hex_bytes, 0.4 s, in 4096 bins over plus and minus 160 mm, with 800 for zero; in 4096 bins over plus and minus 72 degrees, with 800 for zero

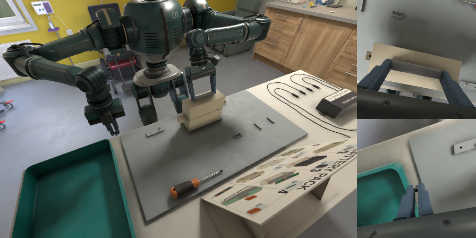R -247 438 392, 0 100 -1, 92 0 39, 8. L 89 401 553, 16 94 -31, -90 1 -45, 89. Base. Camera 571, -2 70 71, 100 3 0

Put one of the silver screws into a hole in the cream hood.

800800800800800800FFF7F0803832800800800045800800800
